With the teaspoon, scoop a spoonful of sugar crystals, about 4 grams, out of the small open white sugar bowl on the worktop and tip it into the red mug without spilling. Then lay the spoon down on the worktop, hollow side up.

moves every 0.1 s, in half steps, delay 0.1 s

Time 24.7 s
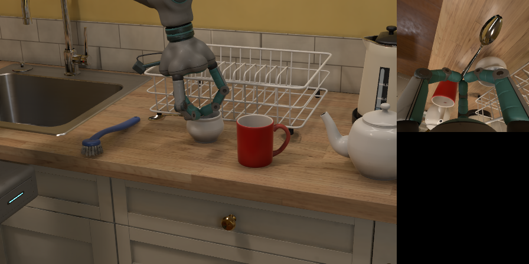C522 R501626586524596490543499590008t500486661i511507660m489507660e387526557

R544446525483504469500
R542452525484504467500
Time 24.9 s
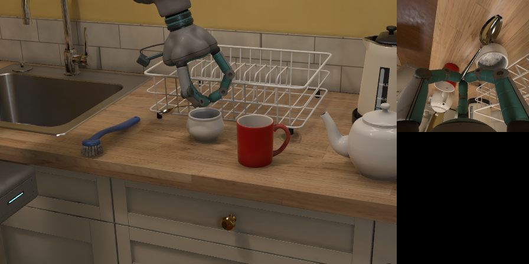C522 R506619589535592482544500590008t500486661i511507660m489507660e387526559

R541456524484504467500
R541462524484504467500
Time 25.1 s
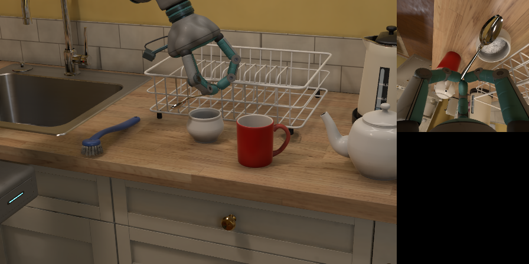C522 R511614591545586476546501589008t500486661i511507660m489507660e386527560

R539470523484504467500
R531480521483502469500
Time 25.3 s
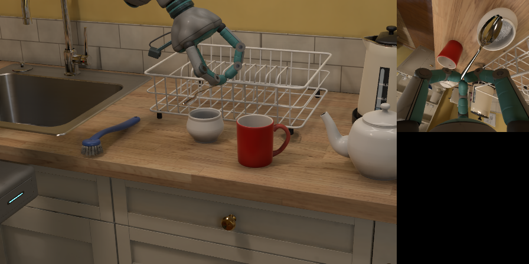C522 R516609593555578470547501588008t500486661i511507660m489507660e387528562

R522488518484502472500
R513494513489502477500
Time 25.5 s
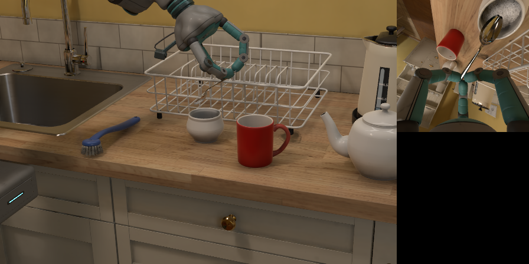C522 R519607596563569464548501588008t500486661i511507660m489507660e388529564

R506502508492500485500
hold
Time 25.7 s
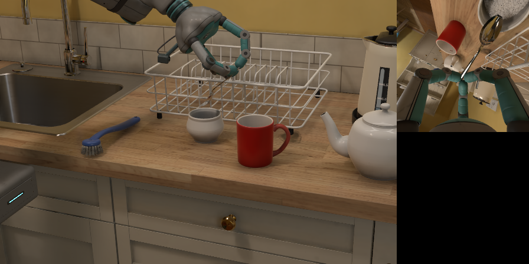C522 R521607597567563461549501587008t500486661i511507660m489507660e388530565

R500500500
R500498500501500498500
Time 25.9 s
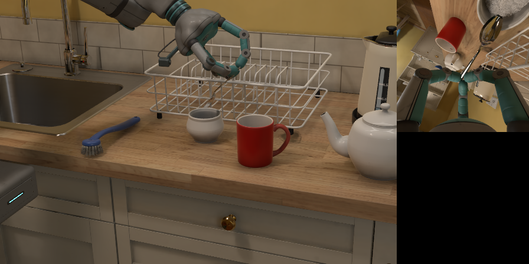C522 R521607597569561461549501587008t500486661i511507660m489507660e388530565

hold
hold
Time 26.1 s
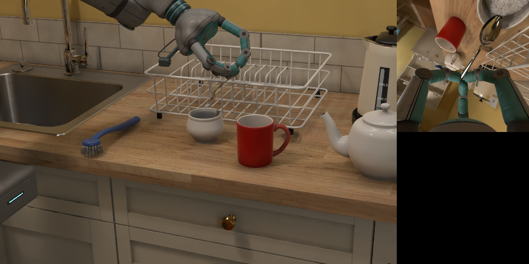C522 R521607597569561461549500587008t500486661i511507660m489507660e388530565

R497506497497500495500
R492514497494502487500
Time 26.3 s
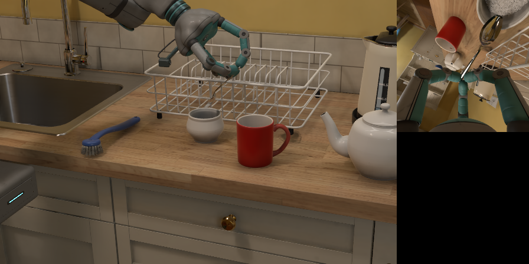C522 R521607597569561461549500587008t500486661i511507660m489507660e388530565

R487524500492504480500
R483532501491504476500
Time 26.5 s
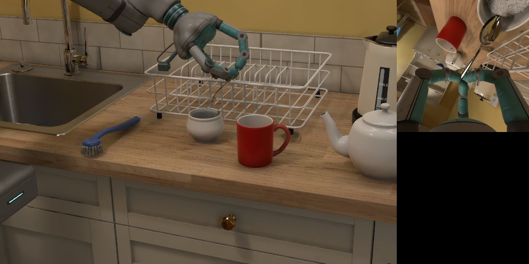C522 R520609597572555458550500587008t500486661i511507660m489507660e388531566

R484536503491504476500
R486534504494504481500
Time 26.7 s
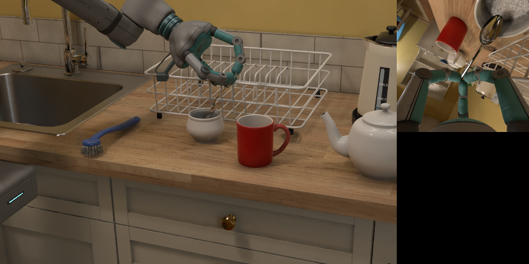C522 R518612597576547455551498586008t500486661i511507660m489507660e389533567

R491532501
R496530499500502500500
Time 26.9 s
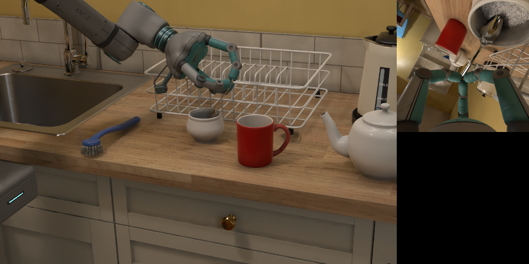C522 R517616597578541453552497585008t500486661i511507660m489507660e390535568

R499526497504502508500
R501522498508502515500
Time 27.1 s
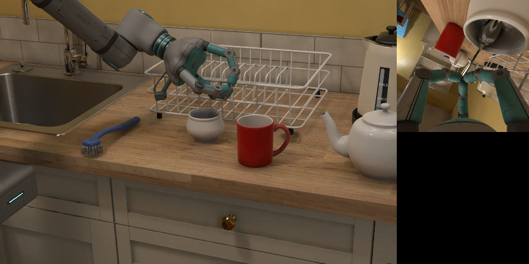C522 R517619597577542453553497585008t500486661i511507660m489507660e390535569

R503516499511502518500
R503514497512502521500
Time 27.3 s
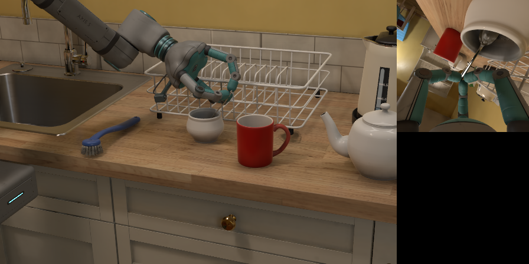C522 R517622597574549454554497584008t500486661i511507660m489507660e391535569

R501512498512502521500
R500512500510502520500
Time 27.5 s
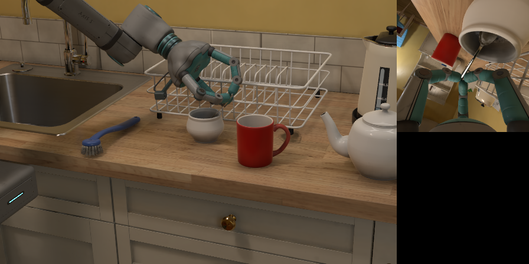C522 R517624596570556456555498584008t500486661i511507660m489507660e391534569

R500512500511500518500
R501512498511502518500
